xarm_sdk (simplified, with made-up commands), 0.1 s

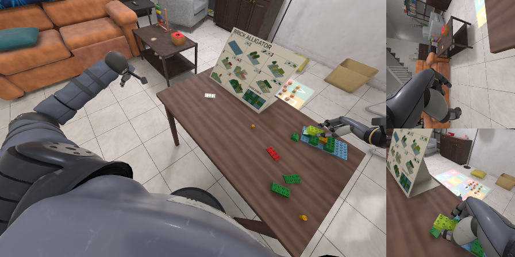R 584 -374 99, 2 48 -88, 100 -2 1, 14, tips 19 27 124, 15 67 125, 7 45 63, -10 43 56, -22 42 51. L 513 560 142, -10 56 -82, -98 -18 0, 34, tips 15 -13 124, 15 -80 125, 6 -44 74, -10 -40 66, -21 -39 59. Base. Camera 115 26 573, 50 20 -84, 37 -93 0
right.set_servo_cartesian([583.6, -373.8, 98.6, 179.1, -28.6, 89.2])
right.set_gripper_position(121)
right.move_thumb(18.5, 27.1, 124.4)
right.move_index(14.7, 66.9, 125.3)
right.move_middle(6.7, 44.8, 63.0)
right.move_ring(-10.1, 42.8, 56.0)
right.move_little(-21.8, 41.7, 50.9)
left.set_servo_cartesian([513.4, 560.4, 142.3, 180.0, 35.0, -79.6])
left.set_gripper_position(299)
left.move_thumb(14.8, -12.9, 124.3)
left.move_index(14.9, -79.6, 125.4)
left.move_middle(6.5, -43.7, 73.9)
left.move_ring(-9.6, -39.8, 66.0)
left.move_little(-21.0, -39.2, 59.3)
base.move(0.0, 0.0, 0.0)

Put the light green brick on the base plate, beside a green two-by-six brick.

right.set_servo_cartesian([589.1, -426.8, 93.4, 178.9, -28.1, 85.8])
right.set_gripper_position(0)
right.move_thumb(18.1, 58.1, 111.5)
right.move_index(20.7, 34.8, 111.3)
right.move_ring(-10.5, 42.4, 55.7)
right.move_little(-21.3, 41.7, 50.8)
left.set_servo_cartesian([513.4, 560.5, 142.1, 179.9, 35.1, -79.6])
left.move_thumb(14.9, -13.0, 124.4)
left.move_index(14.9, -79.7, 125.4)
left.move_middle(6.5, -43.7, 74.0)
left.move_ring(-9.7, -39.8, 66.0)
left.move_little(-21.6, -39.2, 59.7)
base.move(-0.1, 0.0, 0.0)
